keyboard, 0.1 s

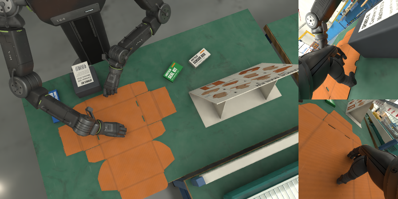R -156 1113 209, 1 100 -1, 100 -1 4, 71, tips 13 -4 105, 17 79 106, 4 80 105, -10 81 102, -24 82 89. L -184 1105 396, -3 98 -21, 38 20 90, 29, tips 13 -11 91, 13 -67 91, 5 -37 62, -8 -34 56, -17 -33 50. Base. Camera 1927, 0 95 30, 100 0 0

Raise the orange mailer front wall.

R> x18 thumb 0 3 0 index 0 -2 1 middle 0 -1 0 L> x1
